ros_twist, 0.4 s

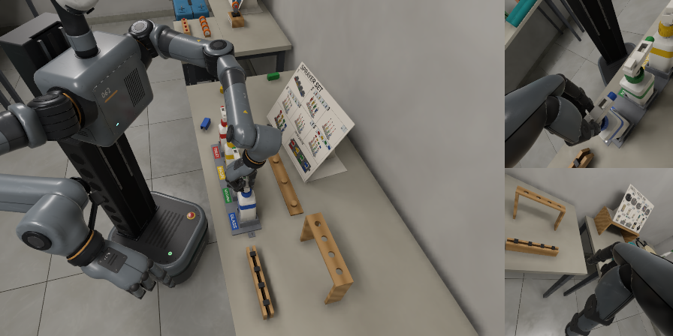R 470 -470 1084, 0 0 -100, 100 0 0, 71, tips 17 -13 122, 29 105 124, 6 44 75, -13 40 66. L 554 -84 962, 23 5 -97, 94 25 24, 13, tips 19 -32 123, 25 -63 125, 6 -59 124, -14 -43 56. Base. Camera 763 -617 1720, -21 61 -76, 94 33 0

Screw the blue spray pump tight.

right_twist: {linear: {x: 0.045, y: 0.069, z: -0.031}, angular: {x: 0.00, y: 0.00, z: 0.14}}
right_gripper: {position: 0.046}
right_thumb: {thumb_x: 0.000, thumb_y: 0.046, thumb_z: -0.006}
right_index: {index_x: -0.003, index_y: -0.041, index_z: -0.001}
right_middle: {middle_x: 0.000, middle_y: 0.000, middle_z: 0.000}
right_ring: {ring_x: 0.000, ring_y: 0.000, ring_z: 0.000}
left_twist: {linear: {x: 0.000, y: 0.001, z: 0.006}, angular: {x: 0.00, y: 0.00, z: 0.00}}
left_gripper: {position: 0.009}
left_thumb: {thumb_x: 0.016, thumb_y: 0.072, thumb_z: 0.030}
left_index: {index_x: 0.003, index_y: -0.047, index_z: 0.015}
left_middle: {middle_x: 0.000, middle_y: -0.027, middle_z: 0.013}
left_ring: {ring_x: 0.000, ring_y: 0.000, ring_z: 0.000}
cmd_vel: {linear: {x: 0.000, y: 0.000}, angular: {z: 0.000}}
